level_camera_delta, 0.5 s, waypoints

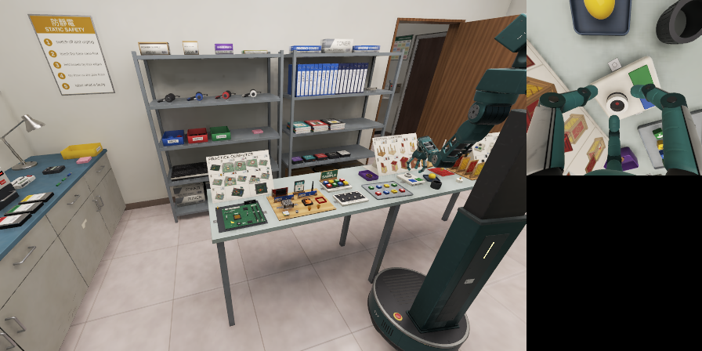R 1108 724 1455, -1 100 0, -66 0 -75, 57, tips 0 -37 152, 32 18 153, -32 19 152. Base. Camera 810, -1 46 89, 100 2 0

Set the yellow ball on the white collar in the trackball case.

R631504494500501500501t500500500i500500500m500500500 B500500500
